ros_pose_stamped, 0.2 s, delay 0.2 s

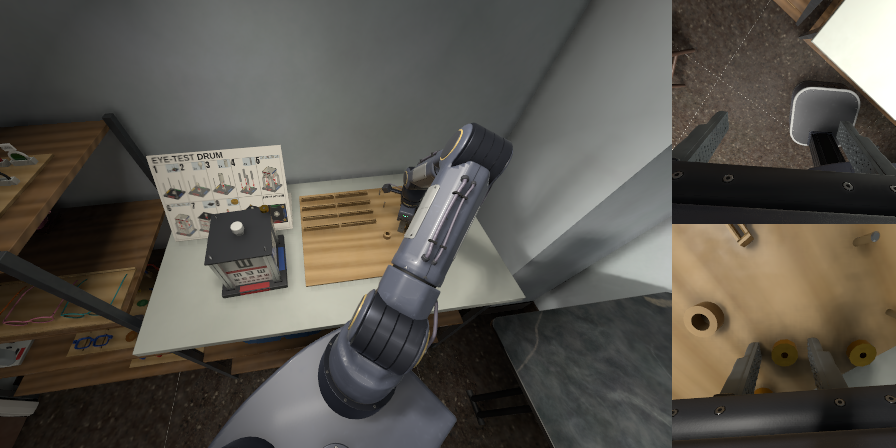R 290 -623 863, 0 0 -100, 43 -90 0, 46. L 423 330 1174, 0 0 -100, 0 -100 0, 110. Base. Head -42 52. Camera 28 -52 1602, 46 -41 -79, -67 -74 0
right_pose: {position: {x: 0.2898, y: -0.6227, z: 0.8633}, orientation: {x: 0.975, y: 0.221, z: 0.000, w: 0.002}}
right_gripper: {position: 0.0464}
left_pose: {position: {x: 0.4234, y: 0.3299, z: 1.1744}, orientation: {x: -1.000, y: 0.000, z: 0.001, w: 0.000}}
left_gripper: {position: 0.1100}
base: {forward: 0.0000, left: 0.0000, turn_left: 0.000}
head: {pan: -0.737, tilt: 0.907}

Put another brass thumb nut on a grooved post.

right_pose: {position: {x: 0.2897, y: -0.6226, z: 0.8604}, orientation: {x: 0.975, y: 0.221, z: 0.000, w: 0.003}}
right_gripper: {position: 0.0157}
left_pose: {position: {x: 0.4233, y: 0.3301, z: 1.1746}, orientation: {x: -1.000, y: 0.000, z: 0.000, w: 0.000}}
